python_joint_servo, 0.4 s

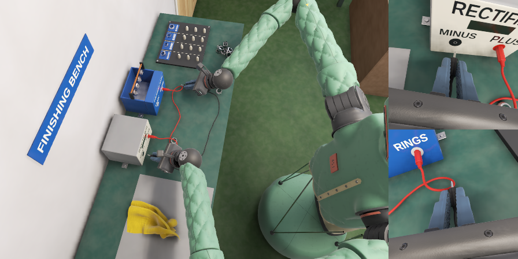R joints -41 96 30 132 -149 67 86, 671 -520 42, 73 -31 -60, -39 -92 1, 11. L joints 99 19 -106 106 -141 57 86, 828 -168 53, 72 -34 -61, -40 -91 3, 11. Torso joints 528. Base. Camera 661 264 1187, -1 -43 -90, -100 6 -2
right.servo_j([-0.714, 1.683, 0.522, 2.307, -2.599, 1.166, 1.509])
right.gripper.move(0.011)
left.servo_j([1.726, 0.333, -1.847, 1.843, -2.454, 0.994, 1.504])
left.gripper.move(0.011)
torso.move(0.528)
base.move(0.000, 0.000, 0.000)

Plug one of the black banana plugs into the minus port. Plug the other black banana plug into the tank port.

right.servo_j([-0.736, 1.868, 0.564, 2.295, -2.553, 1.139, 1.586])
right.gripper.move(0.000)
left.servo_j([1.722, 0.354, -1.785, 1.895, -2.456, 1.043, 1.587])
left.gripper.move(0.000)
